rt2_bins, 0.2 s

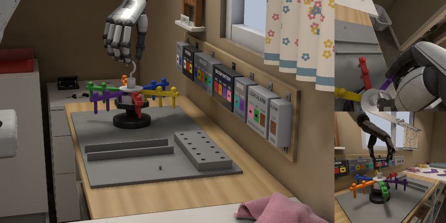R 572 21 246, 0 0 -100, -68 -73 0, 52, tips 22 30 176, 30 103 178, 6 103 178, -18 104 173, -39 107 155. Base. Camera 243 -1760 583, 23 93 -28, 97 -24 0

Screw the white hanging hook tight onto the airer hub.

0 123 109 140 128 128 148 158 128 128 128 128 128 128 128 128 128 128 128 128 128 128 128 128 128 128
